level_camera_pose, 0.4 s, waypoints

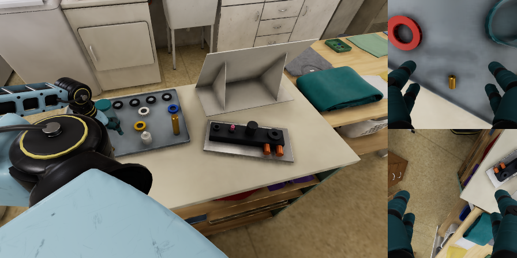R 477 110 133, 0 100 0, -69 0 72, 112, tips 19 -66 131, 19 66 131, -19 66 131, -19 -66 131. L -323 554 383, 0 100 0, 64 0 77, 98, tips 18 57 131, 19 -57 131, -19 -57 131, -19 58 131. Base. Head 46 52. Camera 598, 0 79 61, 100 0 0
R619527283500600500431500572112t500500500i500500500m500500500r500500500 L419639346500600500564500577098t500500500i500500500m500500500r500500500 B500500500 E500500

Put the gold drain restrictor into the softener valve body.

L419639346500600500564500577067t500484494i500516493m500516493r500484495
